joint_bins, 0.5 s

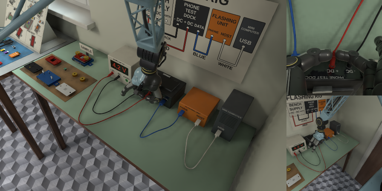R joints 26 55 28 105 -34 25 -83, 722 -8 32, 7 14 -99, -26 96 12, 5, tips 0 -16 158, 30 95 176, 0 12 160, -30 95 176. Torso joints 580. Camera 248 -457 676, 52 50 -69, 71 -70 3

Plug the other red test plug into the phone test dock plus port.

128 128 128 129 128 127 128 0 128 131 128 128 151 112 128 124 128 128 152 113 128
